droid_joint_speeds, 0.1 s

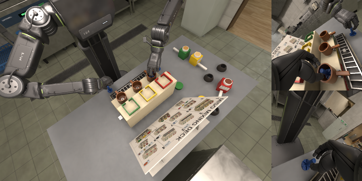R joints 62 58 -98 120 97 -53 -69, 300 -131 60, -1 0 -100, -50 86 1, 19, tips 13 23 104, 20 54 105, 5 55 105, -8 34 56, -18 33 50. L joints 93 52 -112 119 72 -36 14, 455 106 159, 1 2 -100, -51 86 1, 22, tips 13 -22 105, 20 -56 105, 6 -57 106, -9 -34 54, -18 -33 49. Torso joints 751. Base. Camera 781 -188 750, -43 22 -88, 61 78 -10

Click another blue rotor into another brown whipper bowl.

[-0.05, -0.02, -0.01, -0.06, -0.01, 0.03, -0.05, 0.85, 0.000, 0.011, 0.000, 0.000, -0.018, 0.001, 0.000, -0.033, 0.001, 0.000, 0.000, 0.000, 0.000, 0.000, 0.000, 0.02, 0.01, 0.02, 0.04, 0.00, -0.04, 0.03, 0.73, 0.000, 0.000, 0.000, 0.000, 0.000, 0.000, 0.000, 0.000, 0.000, 0.000, 0.000, 0.000, 0.000, 0.000, 0.000, 0.000, 0.000, 0.000, 0.00]
